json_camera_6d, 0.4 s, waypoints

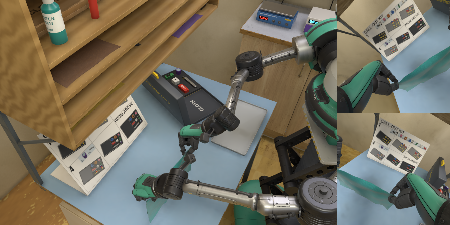R 59 143 1067, -13 82 56, -83 -40 40, 0, tips 15 37 125, 17 50 125, 7 45 62, -10 44 56, -22 42 51. L -55 264 951, 2 69 72, 82 40 -40, 0, tips 14 -37 125, 17 -51 125, 6 -45 63, -10 -43 56, -22 -42 51. Base. Camera 1846, 0 -70 -71
{"right": {"position": [0.059, 0.143, 1.067], "rotation": [-0.549, 0.410, -0.728, -0.826, -0.401, 0.397], "gripper": 0.000, "thumb": [0.015, 0.037, 0.125], "index": [0.017, 0.050, 0.125], "middle": [0.007, 0.045, 0.062], "ring": [-0.010, 0.044, 0.056], "little": [-0.022, 0.042, 0.051]}, "left": {"position": [-0.055, 0.264, 0.951], "rotation": [0.567, -0.603, 0.560, 0.823, 0.398, -0.405], "gripper": 0.000, "thumb": [0.014, -0.037, 0.125], "index": [0.017, -0.051, 0.125], "middle": [0.006, -0.045, 0.063], "ring": [-0.010, -0.043, 0.056], "little": [-0.022, -0.042, 0.051]}, "base": [0.000, 0.000, 0.000]}

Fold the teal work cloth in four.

{"right": {"position": [0.060, 0.143, 1.067], "rotation": [-0.549, 0.410, -0.728, -0.826, -0.401, 0.397], "gripper": 0.000, "thumb": [0.018, 0.057, 0.116], "index": [0.021, 0.031, 0.116], "middle": [0.007, 0.045, 0.063], "ring": [-0.010, 0.044, 0.055], "little": [-0.022, 0.042, 0.051]}, "left": {"position": [-0.055, 0.264, 0.951], "rotation": [0.567, -0.603, 0.560, 0.823, 0.398, -0.405], "gripper": 0.000, "thumb": [0.016, -0.050, 0.121], "index": [0.019, -0.038, 0.121], "middle": [0.006, -0.045, 0.063], "ring": [-0.010, -0.043, 0.056], "little": [-0.021, -0.041, 0.051]}, "base": [0.000, 0.000, 0.000]}
